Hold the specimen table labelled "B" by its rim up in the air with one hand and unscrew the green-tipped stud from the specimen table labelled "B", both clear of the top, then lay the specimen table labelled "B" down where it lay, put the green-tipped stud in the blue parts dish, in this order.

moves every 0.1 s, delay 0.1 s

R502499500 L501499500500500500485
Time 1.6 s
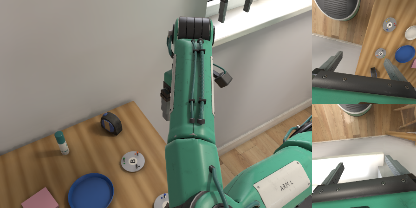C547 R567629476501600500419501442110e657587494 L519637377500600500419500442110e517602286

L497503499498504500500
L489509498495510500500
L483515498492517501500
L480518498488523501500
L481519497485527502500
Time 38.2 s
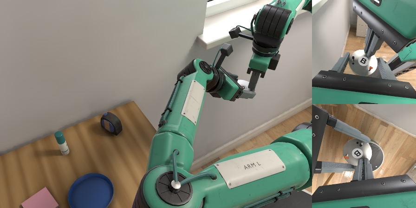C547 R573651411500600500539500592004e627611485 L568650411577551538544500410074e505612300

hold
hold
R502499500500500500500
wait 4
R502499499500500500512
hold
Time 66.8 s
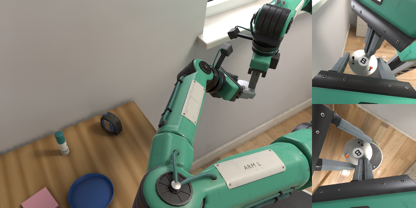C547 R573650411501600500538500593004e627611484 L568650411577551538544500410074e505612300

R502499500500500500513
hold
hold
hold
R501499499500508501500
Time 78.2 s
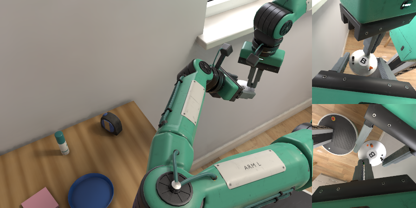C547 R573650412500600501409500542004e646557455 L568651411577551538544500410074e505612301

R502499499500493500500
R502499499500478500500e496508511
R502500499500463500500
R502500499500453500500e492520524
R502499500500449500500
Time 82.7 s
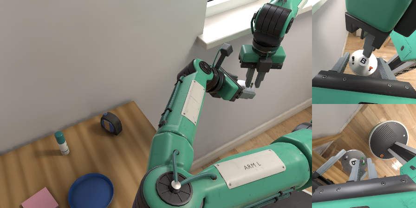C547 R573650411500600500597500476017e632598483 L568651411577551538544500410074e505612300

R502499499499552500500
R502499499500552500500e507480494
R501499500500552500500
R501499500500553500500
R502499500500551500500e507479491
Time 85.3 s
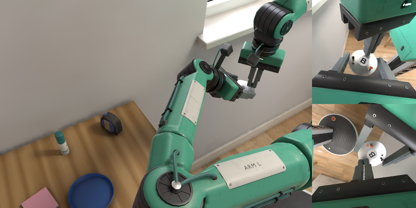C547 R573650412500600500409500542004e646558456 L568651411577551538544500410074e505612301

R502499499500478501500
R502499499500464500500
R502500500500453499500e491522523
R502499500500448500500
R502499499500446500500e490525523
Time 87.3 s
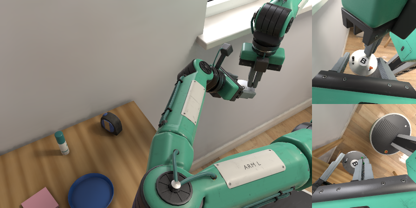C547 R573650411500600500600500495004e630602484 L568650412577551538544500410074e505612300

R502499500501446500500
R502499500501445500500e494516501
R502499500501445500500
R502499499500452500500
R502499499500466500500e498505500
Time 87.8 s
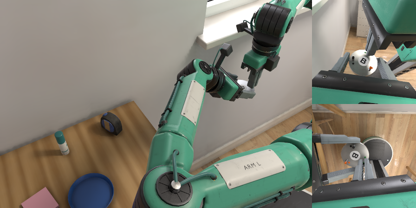C547 R573650411500600500560500580004e627610484 L568650411577551538544500410074e505612300

R502498500500479500500e501495499
R502498500
hold
hold
R501499500500500500513
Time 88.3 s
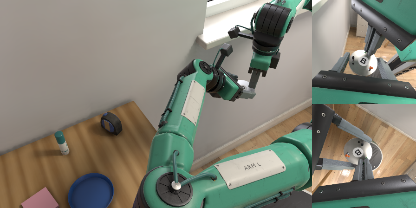C547 R573650411500600500538500593004e628609484 L568650411577551538544500410074e505612300

hold
hold
hold
R502499499500502500500
R502499499500515500500
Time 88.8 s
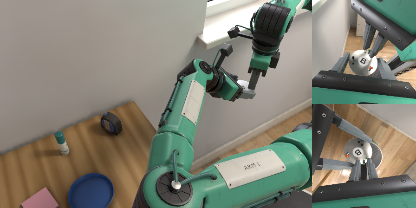C547 R573650411501600500539500592017e628609484 L568651411577551538544500410074e505612300

R502499500500531500500
R501499500500543500500e505486499
R501499500500549500500
R502498500500552500500
R502499500500552500500e506482497
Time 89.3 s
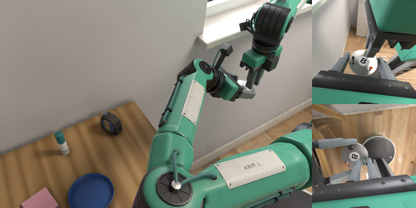C547 R573649411500600500591500541017e630602484 L568651411577551538544500410074e505612300

R502499500500552500500
R501499500500553500500
R502499500500553500500e506481495
R502499500500552500500
R502498500500552500500
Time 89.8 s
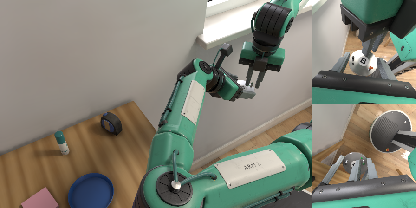C547 R573649411500600500581500442017e634592481 L568651411577551538544500410074e505612300

R501498500500552500500e507479492
R501499500500552500500
R502499499500552500500
R502499499500552500500e508478489
R501499500500552500500
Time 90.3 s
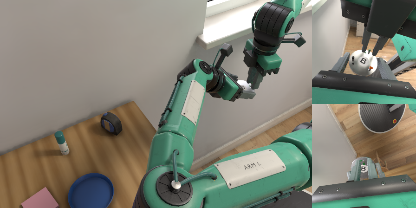C547 R573649411500600500509500400017e638581476 L568651411577551538544500410074e505612300

R501499500500552501500e508477486
R502499500499552501500
R502498500499552500500e508477483
R502499500499552500500
R501499499500552500500
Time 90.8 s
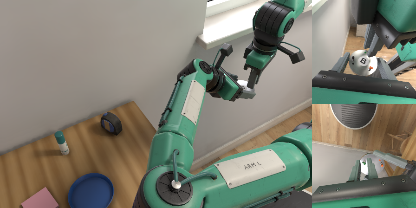C547 R573649412500600500425500434017e642568468 L568651411577551538544500410074e505612301

R502499499500552500500e507478477
R501498500500553500500
R502498500500552501500e508478473
R502499500500547501500
R502499500500540500500e505485477
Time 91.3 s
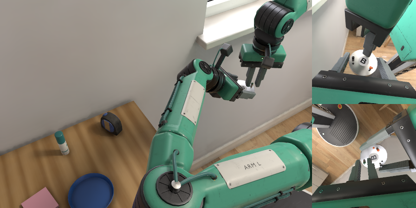C547 R573649411500600500402500521017e647557455 L568651411577551538544500410074e505612301

R501499501500525500500
R501499500
hold
hold
hold
hold
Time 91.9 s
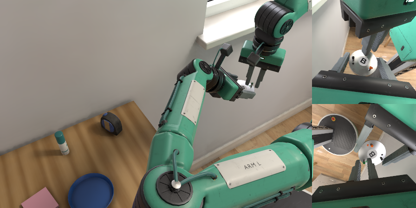C547 R573649412500600500409500542017e648554451 L568651411577551538544500410074e505612301

hold
R501500500
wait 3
R502499499500500500483
hold
hold
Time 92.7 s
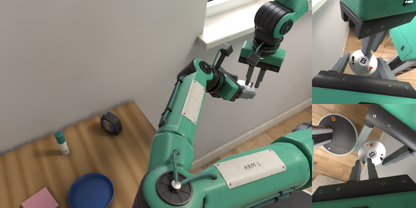C547 R573649412500600500409500542004e648555451 L568651411577551538544500410074e505612301

hold
R502499500500493500500
R502499500500478500500
R502500500500464500500e494515521
R502500500500453500500
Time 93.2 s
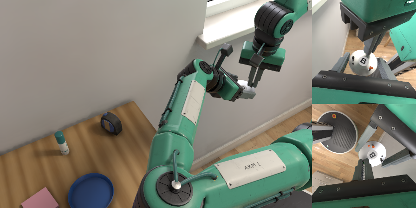C547 R573649411500600501402500522004e646558456 L568651411577551538544500410074e505612301

R502499499500448500500e491523527
R502499499500446500500
R502499499500446500500e489525524
R502499499500446499500
R502499499500446499500e489526520
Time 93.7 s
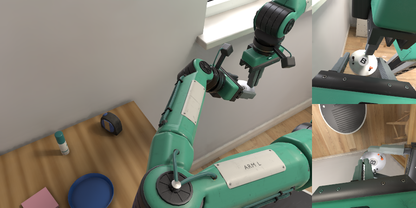C547 R573649411499600500432500427004e642570469 L568650411577551537544499410074e505612301

R502499499500446499500
R503499499500445500500e490525516
R503499499500445500500
R503499500500446499500e490524512
R503499500501446499500
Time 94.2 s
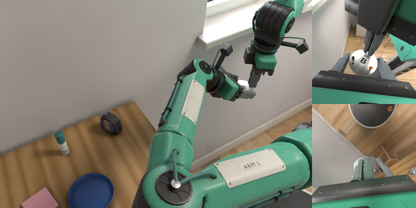C547 R573649411499600500514500401004e637583478 L568650411577551537544499410074e505612301

R502499499501446500500
R503499499501446500500e491523508
R503499500500446499500
R503499500500445499500e492521505
R502499500501446499500
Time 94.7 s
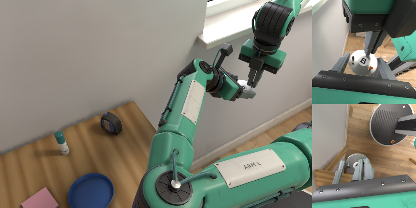C547 R573649411500600499590500457004e633595482 L568650412577551538544500410074e505612301

R502499499501446500500
R502499499500446500500e492519503
R502499500500446500500
R502499500500445500500
R502499499500445500500e493518501
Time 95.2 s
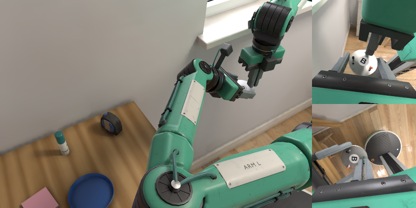C547 R573649411500600500586500551004e629605484 L568650411577551538544500410074e505612301

R502499499500452500500
R502498499500465501500
R502498500500479501500
R502498500500491500500
hold
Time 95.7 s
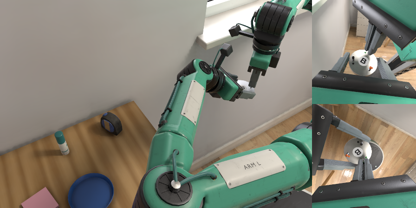C547 R573649411500600500538500592004e627610484 L568651411577551538544500410074e505612300

hold
R501494499e502490498
R500488499501500501500e504481496
R497483498502499504500e505475494
R493483497503498507500e504479494 L500498498500501500500
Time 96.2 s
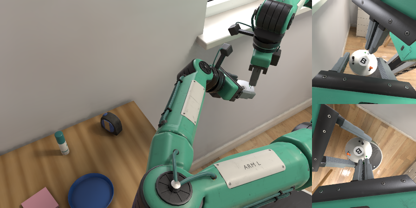C547 R573646411500600501537500593004e629603483 L568651411577551538544500410074e505612300

R489490497504496513500e504486497 L491500493500506500500
R487499497506494518500 L481502488500511500500
R485505497507494521500 L472503482500518500500
R485507496506494522500e501507504 L468504477500524500500
R486508496505493522500e500512506 L469504476500527500500
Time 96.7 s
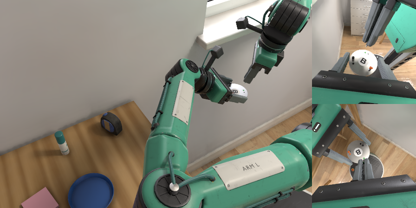C547 R566644409471595509529500596004e631599483 L558652405583551522526500403074e504613302

R486510497505493522500 L471504477500528500500
R486511496505493522500 L473503478500528500500
R486512495505493523500 L474503478500528500500
R486513494504493522500 L475503479500528500500
R485514494503494522500 L476503480500528500500
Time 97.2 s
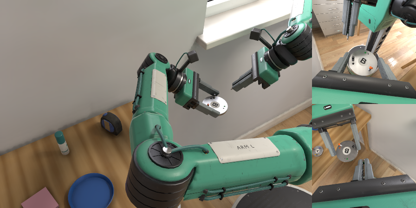C547 R557650407435576510517501599004e631604485 L543654394584551481477500403074e501605315

R484515494503494523500 L476503481500528501500e496492529
R484516493502493522500 L476503482500528501500
R485517492502493521500 L476503483500528500500e500485529
R486517493501495518500 L476502484500528500500e503478531
R490514494500496513500 L477502485500528501500e508470532
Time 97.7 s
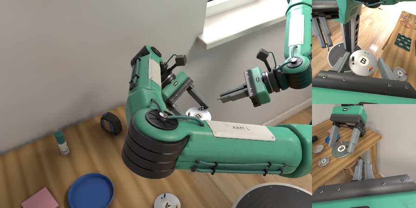C547 R548660403410543503504501600004e627618487 L528657384562552441431501428074e501598328

R493510495500498508500 L477503486500529501500e512466534
R497505497 L477502487500529500500e514467533
L476502488500528500500e512474528
L477503489500528501500e509483520
L477504489500528501500e508487517
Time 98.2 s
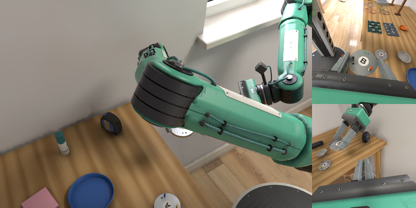C547 R545663402407537501502502600004e626623486 L517659378530552420406501465074e507584341

L477504491499528500500e505492511
L477504492500528500500e503495507
L478505493500528500500e507490507
L478505494500528501500e508488506
L479505496500528501500e505493501
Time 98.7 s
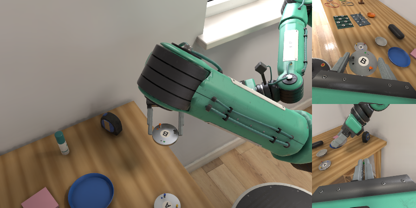C547 R545663402407537501502502600004e626623486 L504663374488552415401501514074e510579344

L479507497500528500500
L479509497500528500500
L479510498500528500500
L480511499500528501500
L481513501500528501500
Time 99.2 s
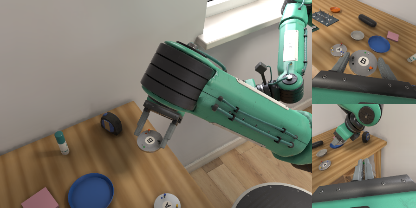C547 R545663402407537501502502600004e626623486 L493668372449552431420500560074e510579339

L482518502500528500500
L482522502500527500500
L484532503500524500500e488522488
L487539503500520500500e484529496
L491540502500512500500e485528508
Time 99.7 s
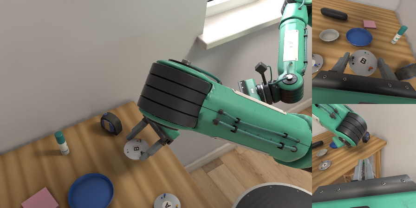C547 R546663402407537501502502600004e626623486 L483682373424552461455500589074e505588333

L496533501e488522515
L500522500
L502510500
L502503500
hold
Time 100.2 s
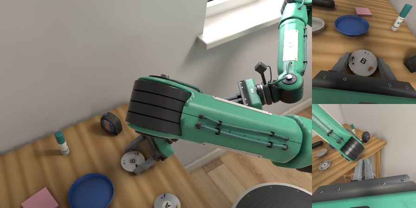C547 R545663402407537501502502600004e626623486 L481695374421552467461500592074e502594338

hold
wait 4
R501499501
hold
hold
hold
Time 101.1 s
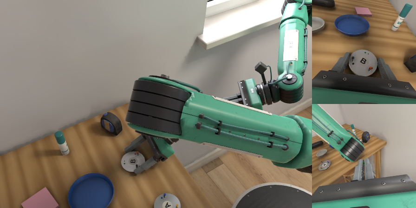C547 R545663402407537501502502600004e626623486 L481695374421552467461500592074e502594338

L501498500500500500500
hold
hold
hold
L501499499500500500521
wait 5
L502498500
L504490501
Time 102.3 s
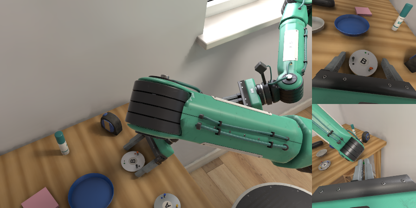C547 R545663402407537501502502600004e626623486 L481695374421552467461500592095e502594337

L506479502
L512466504500497500500
L518455507501491499500
L523454508502482497500
L525461507504473495500
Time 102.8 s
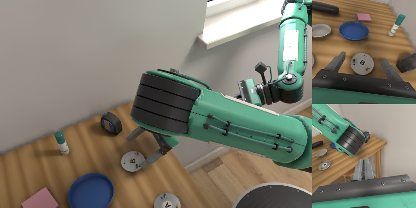C547 R545663402407537501502502600004e626623486 L487678376427554458450499586095e507585334

L526469507505468494500
L526475507505467494500
L526478507506466495500
L525481508507466496500
L525483508507467497500
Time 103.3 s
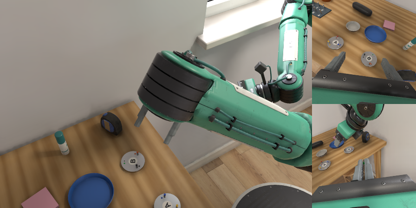C547 R545663402407537501502502600004e626623486 L499666380462565434413499549095e509581338

L525484509507467498500
L524485510507467499500
L523487511508467499500
L523489511508468500500
L523489511508467501500
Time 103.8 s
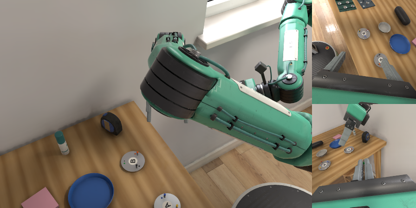C547 R545663402407537501502502600004e626623486 L512658386508576435401499486095e510579336

L522489511507467502500
L522490512507467503500e501501483
L522492513507467504500
L521492513506467505500
L520493513505468506500
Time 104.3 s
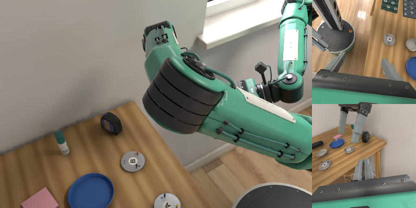C547 R545663402407537501502502600004e626623486 L523654392536584459426499433095e512578326

L520494513505467506500
L520496513505467507500
L519497513504468507500
L520500513502468507500e509494486
L520504512501469507500e504501486
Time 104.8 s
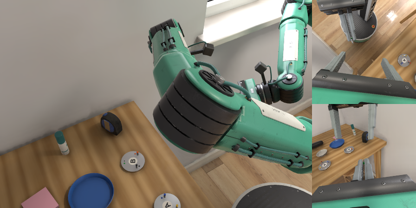C547 R545663402407537501502502600004e626623486 L531652399540590486471498404095e517575317

L519509508501477505500e501503492
L516514505501488503500e499501500
L511512502
hold
hold
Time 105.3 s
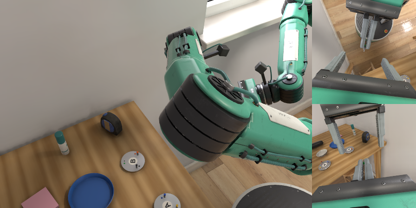C547 R545663402407537501502502600004e626623486 L539658402537593498498498400095e517575316

hold
L505502500500500500460
L508505501500500500460
L511509501500500500460
L511512500500500500467
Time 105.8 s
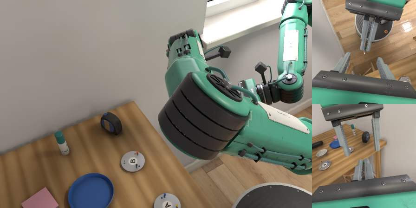C547 R545663402407537501502502600004e626623486 L540659402537593498498498400048e517575317

L509512499
L506509499
hold
hold
hold
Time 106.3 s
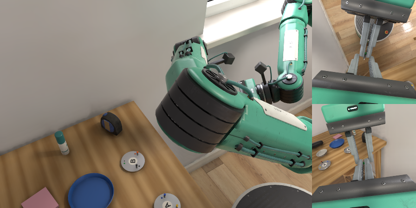C547 R545663402407537501502502600004e626623486 L543664402537593498498498400026e516575319

L501499500500500500474
hold
hold
L502499500
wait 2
R501499499500499500519
